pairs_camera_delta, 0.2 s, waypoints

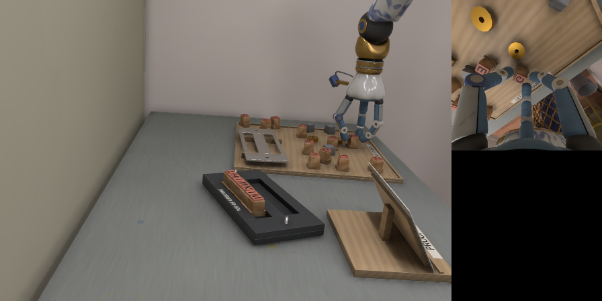R 316 -36 1133, -6 95 32, 98 -1 20, 25, tips 0 -33 147, 12 7 147, -12 6 146. Base. Camera 347, 6 -94 -32

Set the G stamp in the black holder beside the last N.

position x=-1 y=+3 z=+1 rotation rx=+0.0 ry=+0.0 rz=+0.1 grip=-1 thumb thumb_x=+0 thumb_y=+0 thumb_z=+0 index index_x=+1 index_y=+0 index_z=+0 middle middle_x=+0 middle_y=+1 middle_z=+0 | base forward=+0 left=+0 turn_left=+0.0
